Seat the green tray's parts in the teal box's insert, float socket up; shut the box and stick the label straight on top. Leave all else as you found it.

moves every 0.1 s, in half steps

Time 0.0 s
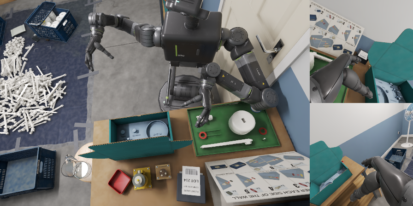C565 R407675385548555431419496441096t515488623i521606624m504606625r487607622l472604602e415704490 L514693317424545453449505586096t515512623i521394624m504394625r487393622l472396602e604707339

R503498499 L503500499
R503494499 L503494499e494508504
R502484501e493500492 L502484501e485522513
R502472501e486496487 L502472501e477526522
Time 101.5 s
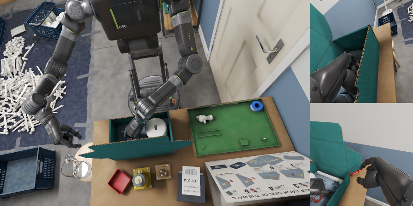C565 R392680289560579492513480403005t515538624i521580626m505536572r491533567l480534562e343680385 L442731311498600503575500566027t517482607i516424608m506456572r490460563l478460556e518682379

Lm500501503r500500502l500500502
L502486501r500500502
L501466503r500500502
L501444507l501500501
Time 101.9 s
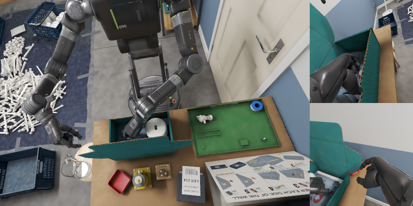C565 R392680289560579492513480403005t515538624i521580626m505536572r491533567l480534562e343680385 L442727311498600502575500566027t517482607i516424608m506457574r490460565l478460558e519681378

L500428515
L500414520
L500406524l500501501
L498404528
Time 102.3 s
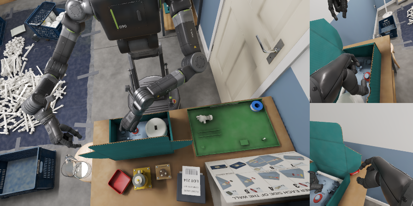C565 R392680289560579492513480403005t515538624i521580626m505536572r491533567l480534562e343680385 L442711315498600502575500567027t517482607i516424608m506457574r490460566l479460559e522677376

L498404528
L499426522
L500460513
hold
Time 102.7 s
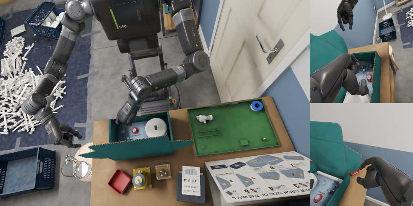C565 R392680289560579492513480403005t515538624i521580626m505536572r491533567l480534562e343680385 L441698318498600502575500567027t517482607i516424608m506457574r490460566l478461559e524672374

hold
hold
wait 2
Lt500501503i499497505
Lt501509512i498488514
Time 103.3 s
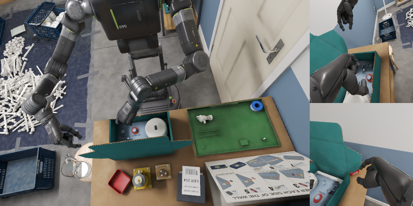C565 R392680289560579492513480403005t515538624i521580626m505536572r491533567l480534562e343680385 L441699318498600503575500567029t517483609i516422611m506457574r490460566l478461559e524672374

Lt500519517i498477516
Lt499526513i500475510
Lt500521505
Lt498511499
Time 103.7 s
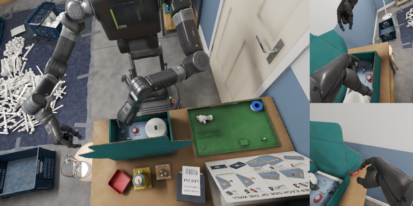C565 R392680289560579492513480403005t515538624i521580626m505536572r491533567l480534562e343680385 L441699318498600503575500567069t517510624i515395624m506457574r490460566l478461559e524672374

Lt499504499
hold
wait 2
L546498495500488500500t500496501i500509502
L591498489498476499500t500491501i500515501
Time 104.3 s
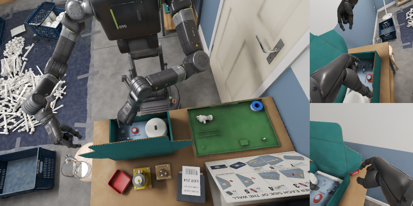C565 R392680289560579492513480403005t515538624i521580626m505536572r491533567l480534562e343680385 L444699318498600503573500568069t515511623i515397624m506457574r490460566l478461559e526672374

L619500484498470499500t500489501i500516501e579498534
L619498484498470499500t499487500i500511500
L617498485500470500500t499488500i500511500
L614500486500470500500t500488500i500512500
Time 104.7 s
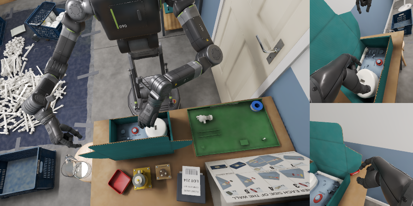C565 R393680289560579492514480403005t515538624i521580626m505536572r491533567l480534562e343680386 L467699314498600501557500582045t515496624i515415625m506457574r490460566l478461559e541672381

L615498484498470499500t500487500i500512500
L615498484498470499500t500489500i500512500
L615498484498470499500t500490500i500512500
L618498483498470499500t500491500i500511500
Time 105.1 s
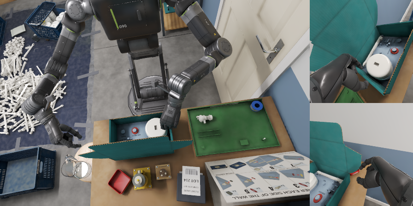C565 R392680289560579492513480403005t515538624i521580626m505536572r491533567l480534562e343680386 L490699310498600500538501592024t515483624i515430626m506457574r490460566l478461559e552671389

L618498483498470499500t500491500i500505500
L615498484499470497500t500490500i500504500
L615498484499470497500t500498499i500505499
L617498485498468499500t500499500i500502500e534482527
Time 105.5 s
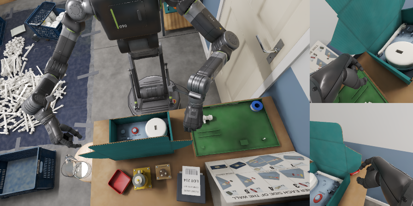C565 R393680289560579492513480403005t515538624i521580626m505536572r491533567l480534562e343680386 L514699306499600498518502598011t515473624i515437625m506457574r490460566l478461559e560669396

L617498485498470499500t500499500
L615496484498470499500t500495499i500503499m500500499r500500499
L615498484498470499500t500498500i500499500m500500501r500500501
L615500484498470499500t500498500
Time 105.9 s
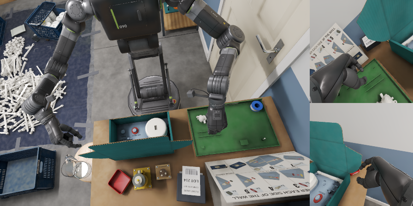C565 R393680289560579492513480403005t515538624i521580626m505536572r491533567l480534562e343680385 L537699303499600497497503600007t515470624i516439625m506457573r490460566l478461559e565666401

L615500484499470497500m500500501r500500501
L612500485499470497500
L611506487498470499500
L611512489498470499500
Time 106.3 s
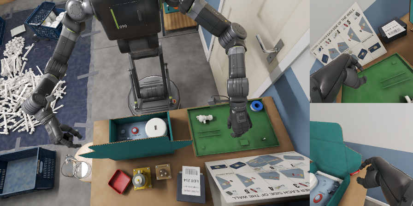C565 R393680289560579492513480403005t515538624i521580626m505536572r491533567l480534562e343680385 L560700299500600497476503597008t515470624i516437625m506457575r490460567l478461559e567664401

L607522492498470499500
L606528494496472498500
L607536496497472497500e495494487
L607540496499472497500
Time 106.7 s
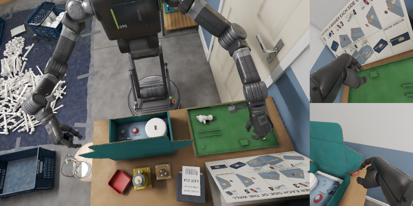C565 R393680289560579492513480403005t515538624i521580626m505536572r491533567l480534562e343680385 L583706297501600496457504590008t515470624i516437625m506457575r490460567l478461559e566663400

L603542496499472497500
L597546496498474499500
L570554497496480498500
L538556500499488497500
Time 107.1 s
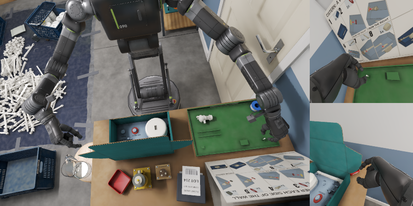C565 R393680289560580492513480403005t515538624i521580626m505536572r491533567l480534562e343680386 L602716296502600496442504581008t515470624i516437625m506457575r490460567l478461559e561662392

L513538501
L504514502
hold
L497498501498500499500
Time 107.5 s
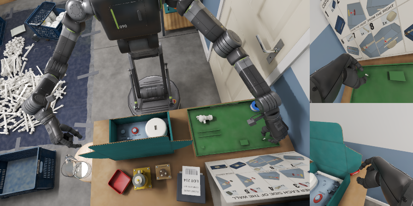C565 R393680289560579492513480403005t515538624i521580626m505536572r491533567l480534562e343680386 L604721296503600496440505580008t515470624i516437625m506457575r490460567l478461559e559662390

L497496501
hold
hold
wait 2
L497498503
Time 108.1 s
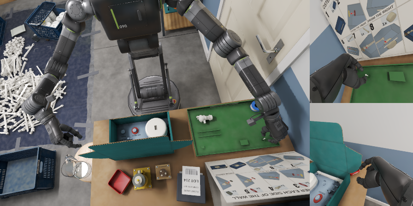C565 R393680289560579492513480403005t515538624i521580626m505536572r491533567l480534562e343680386 L604721296503600496440506580008t515470624i516437625m506457575r490460567l478461559e559663390

hold
hold
L497496501
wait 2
L499508502
L499518502
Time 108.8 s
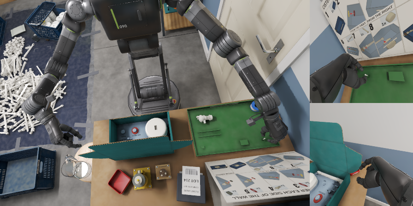C565 R393680289560579492514480403005t515538624i521580626m505536572r491533567l480534562e343680386 L603721296503600496440506580008t515470624i516437625m506457575r490460567l478461559e558663390

L497522501
L499518502
hold
L499502502
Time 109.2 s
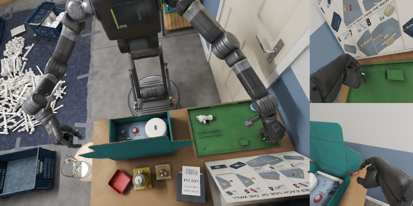C565 R393680289560579492513480403005t515538624i521580626m505536572r491533567l480534562e343680386 L603726296503600496440506580008t515470624i516437625m506457575r490460567l478461559e557664389

hold
hold
hold
Lt500495500i500505500
hold
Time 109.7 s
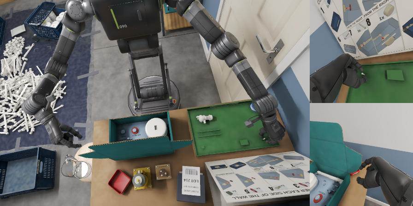C565 R393680289560579492514480403005t515538624i521580626m505536572r491533567l480534562e343680386 L603726296503600496440506580005t515468624i516439626m506457575r490460567l478461559e556663388

Li500505500
Lt500496500i501505500
Lt500496500i501505500
Lt500496500i501505500
